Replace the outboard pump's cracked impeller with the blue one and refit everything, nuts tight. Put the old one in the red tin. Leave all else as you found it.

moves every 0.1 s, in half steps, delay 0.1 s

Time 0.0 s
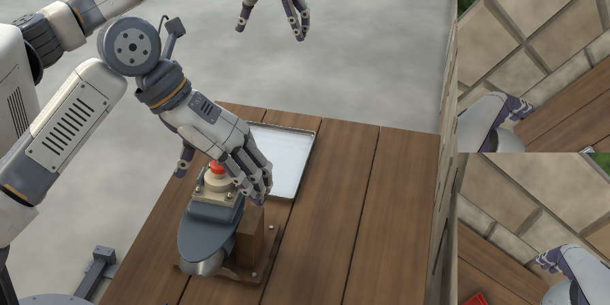C538 R493643421500600500595500470096t515488623i521606624m504606625r487607622l472604602e413643391 L516647532500600500405500530096t515512623i521394624m504394625r487393622l472396602e465644603

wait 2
R500500502 L502500502 B500498501
R500500504 L504500504 B500496502
R498500506500502500500 L504500504500502500500 B500493504
R498500506 L504500504 B500492504
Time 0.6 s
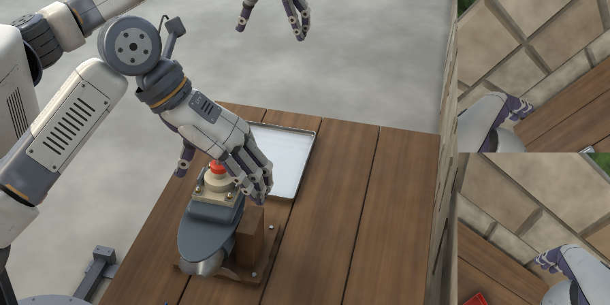C538 R493643421500600500595500470096t515488623i521606624m504606625r487607622l472604602e414642390 L516647532500600500405500530096t515512623i521394624m504394625r487393622l472396602e464645603

R499500508500502500500 L506500506500502500500 B500490505
R501500510500502500500 L511500507500502500500 B500489506
R501500512500504500500 L511500509500502500500 B500487507
R501500512 L511500509500504500500 B500486508
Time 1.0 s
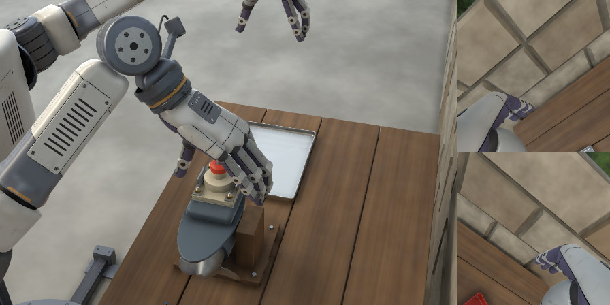C538 R493643421500600500595500469096t515488623i521606624m504606625r487607622l472604602e416642387 L516647532500600500405500530096t515512623i521394624m504394625r487393622l472396602e461645600

R499500512500502500500 L511498509500504500500 B500485508
R499500512500504500500 L513498511500504500500 B499485508
R501500514 L515500511 B499484508
R499500514500502500500 L513500511500502500500 B500484508
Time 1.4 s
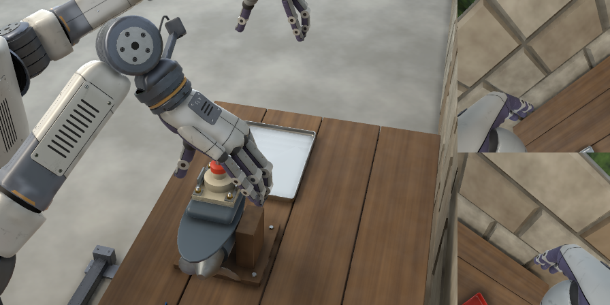C538 R493643421500600500595500470096t515488623i521606624m504606625r487607622l472604602e417641384 L516647532500600500405500530096t515512623i521394624m504394625r487393622l472396602e456646597

R501500514500504500500 L515502511500504500500 B499485508
R503500512 L515502511 B499485508
R501498514500502500500 L511500511500502500500 B500486508
R501500512500504500500 L513500509500502500500 B499487508
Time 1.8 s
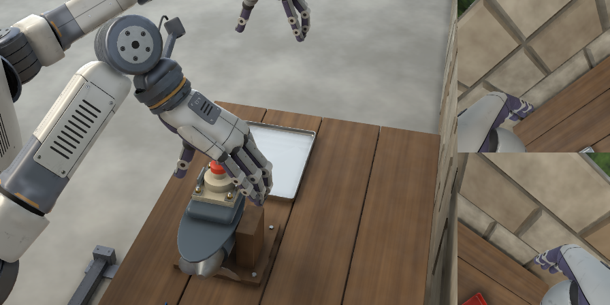C538 R493643421500600500595500470096t515488623i521606624m504606625r487607622l472604602e420640381 L516647532500600500405500530096t515512623i521394624m504394625r487393622l472396602e452646593

R501502510 L513500507500504500500 B499488507
R501500510500502500500 L509500507 B499489505
R503500508 L508500505 B499491504
R500500506 L506500506 B500493504
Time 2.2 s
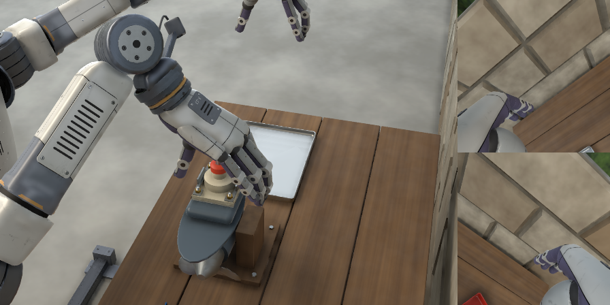C538 R493643421500600500595500470096t515488623i521606624m504606625r487607622l472604602e421640378 L516647532500600500405500530096t515512623i521394624m504394625r487393622l472396602e449646590

R500500506500502500500 L504500506500502500500 B500495503
L504502504 B499497502
R500500502
hold
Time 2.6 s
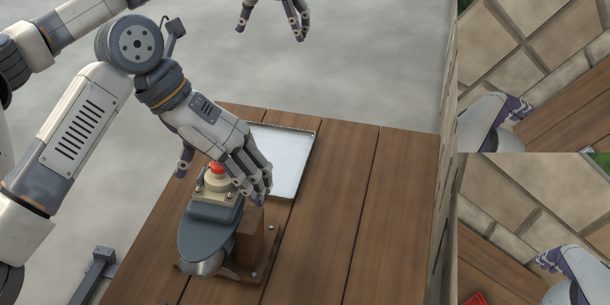C538 R493643421500600500595500469096t515488623i521606624m504606625r487607622l472604602e421640378 L516647532500600500405500530096t515512623i521394624m504394625r487393622l472396602e447647589

hold
hold
hold
Li501500500r500508501l500501501
